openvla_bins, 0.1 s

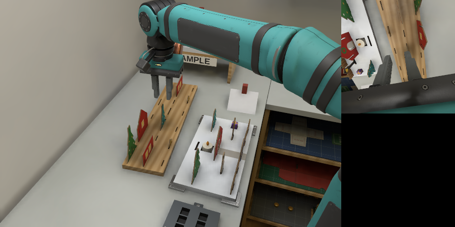R -22 -56 895, 2 80 60, -96 -16 24, 26. Camera 1497, -1 -80 -60

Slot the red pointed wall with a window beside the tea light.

118 132 136 128 128 128 60
